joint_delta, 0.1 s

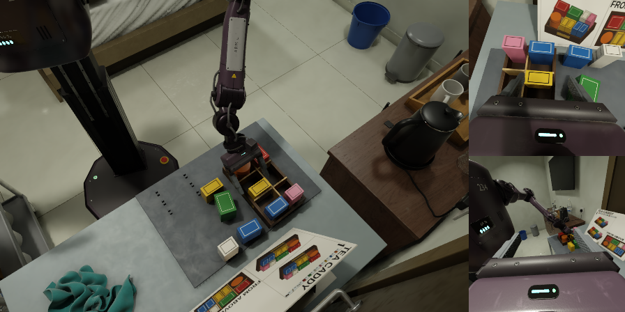R joints 37 97 -55 136 -2 52 -104, 319 -97 477, -8 99 -7, 99 8 -11, 110. L joints 37 83 -87 102 2 -33 -76, 467 470 113, 64 23 -73, 34 -94 0, 89. Torso joints 896. Base. Camera 845 272 1015, -46 16 -87, 29 96 2

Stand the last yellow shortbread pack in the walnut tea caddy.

R500499501499499500500500 L488500499567509435495500 B500500500
